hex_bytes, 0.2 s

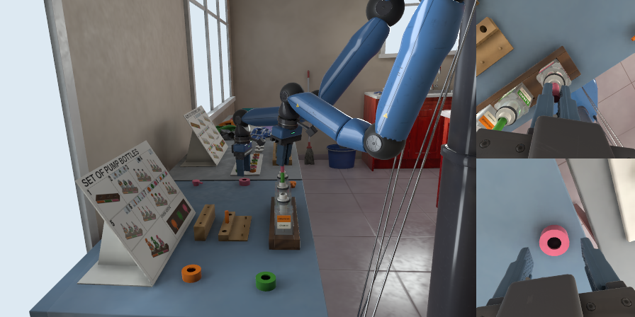R 4 440 1453, -1 100 0, 36 0 93, 66. L 133 319 1148, -12 98 16, 78 0 62, 11. Base. Camera 499, -1 26 97, 100 5 0

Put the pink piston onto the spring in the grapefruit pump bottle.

8008008008008008004B47EE7F683C800800800FFF800800800
